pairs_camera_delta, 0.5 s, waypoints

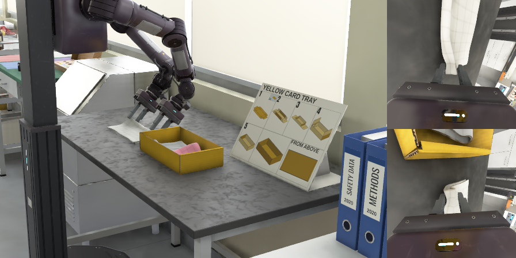R -151 6 2448, -59 79 -13, -63 -56 -54, 32. L -261 -45 2628, -59 80 -14, -63 -56 -55, 32. Base. Camera 1523, 0 -96 -28

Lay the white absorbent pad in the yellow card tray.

R: position x=+26 y=-39 z=+5 rotation rx=+0.0 ry=+0.0 rz=+0.1 | L: position x=+25 y=-40 z=+4 rotation rx=+0.0 ry=+0.0 rz=+0.1 | base forward=+0 left=+0 turn_left=+0.0
